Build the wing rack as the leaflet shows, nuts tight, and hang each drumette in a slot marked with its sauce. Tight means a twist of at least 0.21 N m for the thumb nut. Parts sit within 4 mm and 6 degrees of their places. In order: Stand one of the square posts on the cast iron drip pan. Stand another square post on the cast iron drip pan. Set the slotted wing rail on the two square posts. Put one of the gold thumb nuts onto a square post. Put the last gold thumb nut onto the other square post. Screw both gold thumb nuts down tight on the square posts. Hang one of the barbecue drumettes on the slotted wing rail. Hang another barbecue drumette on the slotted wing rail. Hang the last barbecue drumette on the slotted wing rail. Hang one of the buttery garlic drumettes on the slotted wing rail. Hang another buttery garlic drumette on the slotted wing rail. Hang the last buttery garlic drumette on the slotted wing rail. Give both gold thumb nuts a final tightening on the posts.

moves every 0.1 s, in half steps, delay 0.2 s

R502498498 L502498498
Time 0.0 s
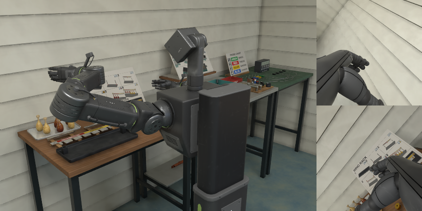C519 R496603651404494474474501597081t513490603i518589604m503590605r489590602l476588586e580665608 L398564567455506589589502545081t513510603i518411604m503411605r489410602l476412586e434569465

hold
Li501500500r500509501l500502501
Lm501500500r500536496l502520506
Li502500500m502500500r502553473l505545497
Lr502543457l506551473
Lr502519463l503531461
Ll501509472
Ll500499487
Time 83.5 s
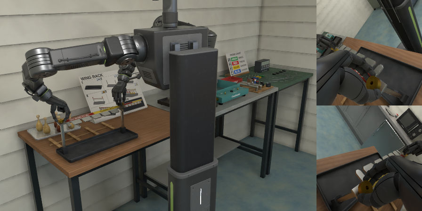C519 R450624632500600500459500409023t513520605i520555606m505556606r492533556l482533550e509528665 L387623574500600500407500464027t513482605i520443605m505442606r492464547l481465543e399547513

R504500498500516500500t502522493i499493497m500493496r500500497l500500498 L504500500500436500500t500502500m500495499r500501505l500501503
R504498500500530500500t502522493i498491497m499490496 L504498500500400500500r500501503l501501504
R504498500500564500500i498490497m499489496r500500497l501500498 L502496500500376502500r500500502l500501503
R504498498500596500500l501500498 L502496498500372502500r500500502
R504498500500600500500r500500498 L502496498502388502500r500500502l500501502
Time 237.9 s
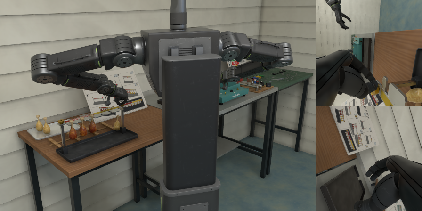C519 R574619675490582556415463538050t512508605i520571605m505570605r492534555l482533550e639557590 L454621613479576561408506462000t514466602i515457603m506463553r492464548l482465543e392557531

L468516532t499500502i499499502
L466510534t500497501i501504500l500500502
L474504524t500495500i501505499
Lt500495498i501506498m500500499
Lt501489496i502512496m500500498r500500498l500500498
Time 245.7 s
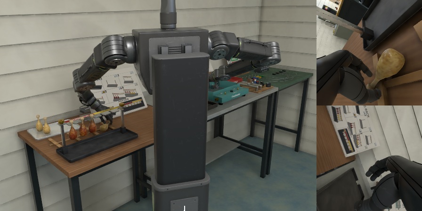C519 R563619684489582556415463537050t512508605i520571605m505570605r492534555l482533550e629557600 L425662656513594532407501536013t513479604i513442605m505464562r492466555l482467550e416582593

Lt500497500i500503500m499500500r500500499
L500500498t501493499i501507499m500500498r500500498l500500498
Lt501490498i501511498m500500497l500500498
Lr500500497l500500498
Lm500500497l501500498
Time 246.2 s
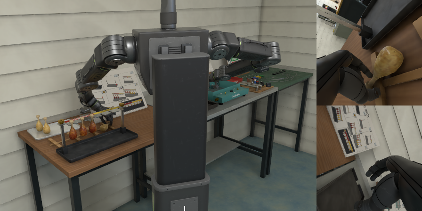C519 R563619684489582556415463537050t512508605i520571605m505570605r492534555l482533550e629557600 L425663656512594532407500536006t513473603i513447604m505464560r492466554l482467548e417582594

Lt500499500i500502500r500500498
L498498494t500500501i500501500m500500497r500500498l500500498
Lt500501501i500499500r500500498
Li500500501m500499498r500499499l500499499
Lt500499500i500501500m500499500
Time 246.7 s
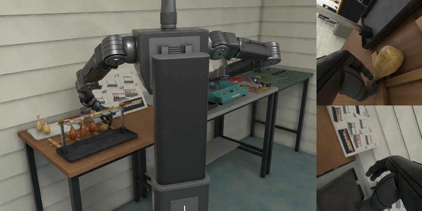C519 R563619684489582556415463537050t512508605i520571605m505570605r492534555l482533550e629557600 L425663656512594532407500536001t513470603i513451604m505464556r492466551l482467546e416582593

hold
Lt500497499i500503499r499499499
Lt500499500i500501500
Lt500498500i500503500
L500498498t500497499i500504499m500500499l500500499
L500486498t501496499i501505499r500499499
L500472496t501495499i501506498m500500498r500499498l500499499
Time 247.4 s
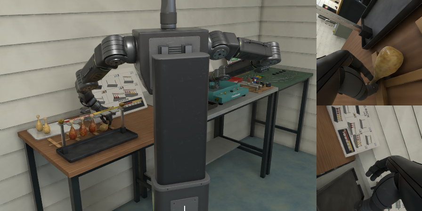C519 R563619684489582556415463537050t512508605i520571605m505570605r492534555l482533550e629557600 L425663656512594532407500536000t513470603i513451604m505463555r491465549l482466545e416582593

L498460494t500497499i500503499l500499499
L499456492500500500500t500495499i501505499e457470483
L497454488t500494498i501505498e459468481
L495454484t500493498i501506498m500499499
L493452479t501492498i501507497
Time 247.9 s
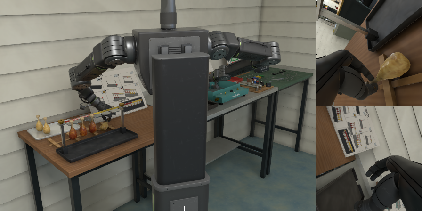C519 R563619684489582556415463537050t512508605i520571605m505570605r492534555l482533550e629557600 L425655655512594532407499536000t513469603i514452604m505463554r491464547l482465543e407577589

L492452477i501508497l500500499
L490448473t501492497
L490448471
L490448471t500495498i501505499
L490448473t499505502i499495502m500502510r500502508l501502508
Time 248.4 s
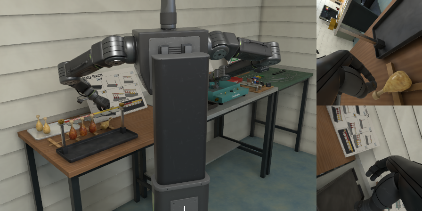C519 R563619684489582556415463537050t512508605i520571605m505570605r492534555l482533550e629557600 L423643650512594532407500536000t513465602i514456603m505462553r491464547l481465542e398570581

L492452475t499502502i499498502
L494460477t500500502i500499502
L495476486t500498501i500502501
L499488492t500496500i500505500
Lt500496499i500505499
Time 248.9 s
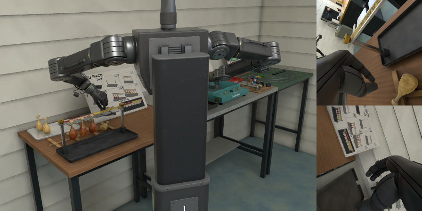C519 R563619684489582556415463537050t512508605i520571605m505570605r492534555l482533550e629557600 L421635646512594532407500536000t513467605i514454606m505464562r491466555l482467550e392565574

Lt501491497i502509497m500500498r500500499l500500498
Lt501494498i501507498m500500497r500500497
L500492498t501496499i501504499r500500498
L500470498t500506501i499495501m500500499
L500442498t500521501i499479501m500500502r500500502l501500501
L500418498t500530500i499469500l500500501
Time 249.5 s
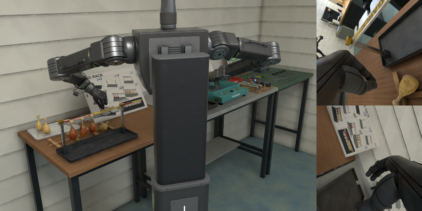C519 R563619684489582556415463537050t512508605i520571605m505570605r492534555l482533550e629557600 L421634646512594532407500536000t513465605i514456606m505464560r491466553l482467548e392564574

L500410496t500525499i499474498l500500501
L500422496r500500501
L500444498
L500470498
hold
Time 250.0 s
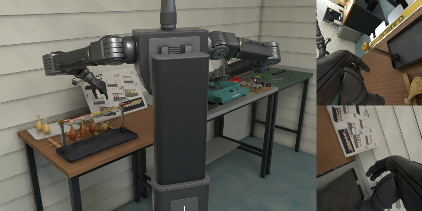C519 R563619684489582556415463537050t512508605i520571605m505570605r492534555l482533550e629557600 L421616645512594532407500536039t513496605i512425605m505464562r491466555l482467550e388558571

hold
hold
B500499500
B500493502
B501483506
